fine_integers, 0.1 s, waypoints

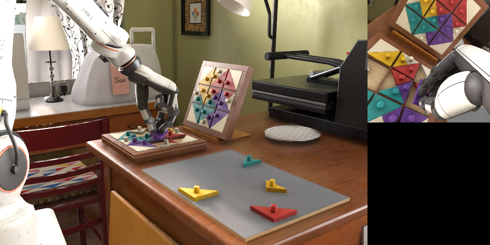R 517 362 81, 2 -1 -100, 100 3 2, 0, tips 21 54 177, 34 73 178, 8 77 177, -14 61 80, -31 59 73. Camera 89 -664 371, 44 87 -24, 89 -45 0
51667,36226,8094,21728,22364,171,7,2104,5378,17656,3383,7294,17790,832,7736,17749,-1426,6086,7967,-3113,5909,7270

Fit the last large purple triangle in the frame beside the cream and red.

51675,36444,7803,22016,22076,149,0,2210,6294,17377,3297,6794,17656,825,7412,17629,-1448,6130,7932,-3033,5859,7324
